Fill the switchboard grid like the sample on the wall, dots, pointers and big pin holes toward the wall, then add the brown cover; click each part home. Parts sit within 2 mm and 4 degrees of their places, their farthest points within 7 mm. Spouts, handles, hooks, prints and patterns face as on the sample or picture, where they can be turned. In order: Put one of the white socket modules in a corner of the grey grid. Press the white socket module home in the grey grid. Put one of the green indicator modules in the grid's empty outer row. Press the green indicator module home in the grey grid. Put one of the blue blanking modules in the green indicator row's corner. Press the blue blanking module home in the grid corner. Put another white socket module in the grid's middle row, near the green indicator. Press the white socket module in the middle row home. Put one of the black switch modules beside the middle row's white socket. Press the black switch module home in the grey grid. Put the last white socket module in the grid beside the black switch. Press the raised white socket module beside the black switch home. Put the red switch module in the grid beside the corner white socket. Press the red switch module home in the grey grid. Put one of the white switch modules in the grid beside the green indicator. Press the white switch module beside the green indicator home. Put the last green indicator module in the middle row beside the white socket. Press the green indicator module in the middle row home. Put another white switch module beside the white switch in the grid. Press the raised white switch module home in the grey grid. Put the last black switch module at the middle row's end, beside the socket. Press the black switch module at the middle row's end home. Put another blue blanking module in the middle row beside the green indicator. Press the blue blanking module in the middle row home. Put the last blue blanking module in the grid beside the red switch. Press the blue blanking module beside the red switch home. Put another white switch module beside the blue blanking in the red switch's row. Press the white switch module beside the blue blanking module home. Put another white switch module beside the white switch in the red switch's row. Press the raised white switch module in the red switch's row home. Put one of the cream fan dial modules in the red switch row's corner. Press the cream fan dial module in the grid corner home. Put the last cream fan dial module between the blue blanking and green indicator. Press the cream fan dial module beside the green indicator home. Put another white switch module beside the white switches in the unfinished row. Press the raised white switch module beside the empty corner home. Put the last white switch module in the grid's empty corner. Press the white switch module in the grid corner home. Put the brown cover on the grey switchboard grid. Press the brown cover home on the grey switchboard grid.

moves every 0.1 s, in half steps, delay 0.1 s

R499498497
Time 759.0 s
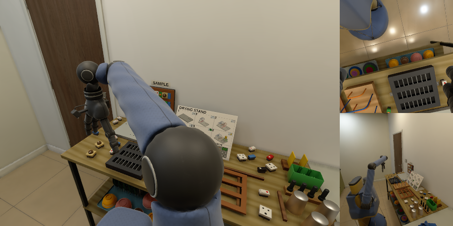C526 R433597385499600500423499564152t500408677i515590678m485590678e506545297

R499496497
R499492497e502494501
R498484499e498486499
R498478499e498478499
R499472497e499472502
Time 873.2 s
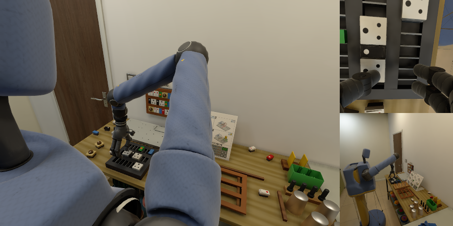C526 R433662443497600492462492408051t500462676i515536678m485537678e520521404

R500528504e495520509
R502532505e495522509
R501524503e496518507
Rt500496502
Rt500494503
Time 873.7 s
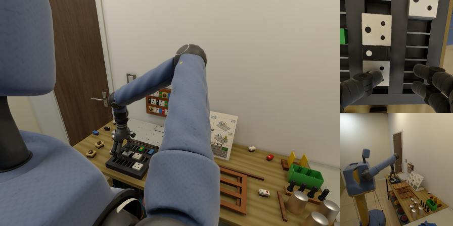C526 R434666445497600494462493408047t500467674i515536678m485537678e519523405

Rt500493504
R498512495495502502500t500487504i500504500m500504500
R502478496493512501500t500479504i500509500m500508500
R507438499494524499500t500477503
R513404502496534498500t500487501e530456477
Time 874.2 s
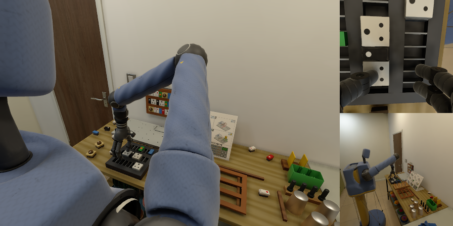C526 R434663445497600493457492410064t500454678i515541678m485541678e519523405

R520392497497538496500t500501499e534448473
R533396492497540496500t500506499e542452470
R548404489497540496500t500506499m500501500e556456466
R564416485497540496500
R572426483498540495500
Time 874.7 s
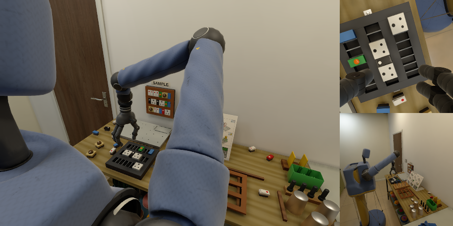C526 R443637443497600493429493430070t500452677i515545678m485544678e531510396

R581438478498538495500t500501500
R587446475498538495500e581476456
R591456470497538496500e584480453
R594462469497540496500e584486451
R596470470498540495500e584492451
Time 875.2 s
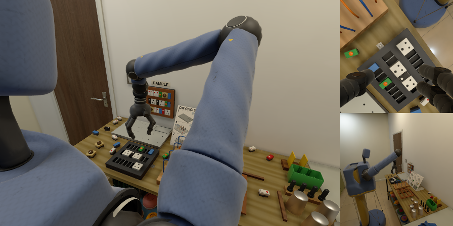C526 R466623437497600494409495460069t500453677i515545678m485545678e552502385

R596476470498540495500e582498450
R596480470498538495500e580500449
R597484469498538495500e582502445
R597486469500538496500e578504443
R598490467499540497500e576506440
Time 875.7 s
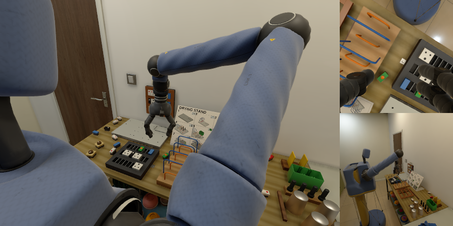C526 R492618429497600494400497495069t500453677i515545678m485545678e574501370

R598492467497540496500
R600494468498540495500e568506436
R600494468498538495500e551482427
R597494469500538496500e548480423
R597492469500538496500e553496426
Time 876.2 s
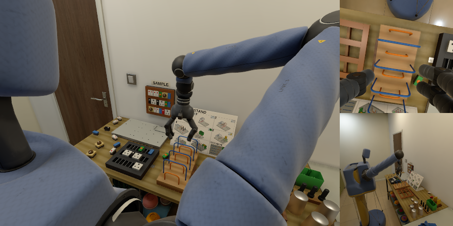C526 R519617421498600495405499530069t500453677i515545678m485545678e593501352

R599494469499540497500e560514432
R601496473499540497500e557520432
R602498476500540496500e552522437
R602500480500540496500e547522439
R601498482500538496500e543522441
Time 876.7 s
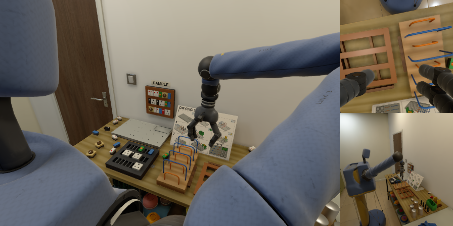C526 R546616414498600496422501562069t500453677i515545678m485545678e607503333

R600500484499538497500e539524446
R601502487497540496500
R604504495500540496500
R604506499500538496500e528526463
R604508504500538496500e524524470
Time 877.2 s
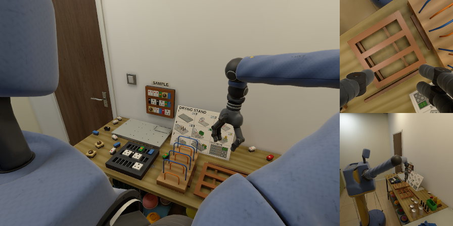C526 R574617411497600496448502586069t500453677i515545678m485545678e618509318

R602508507500540496500e520524479
R599510512500540496500e518526487
R598514519500540496500e513526496
R599516526500540496500e511524505
R596518531500538496500e508526515
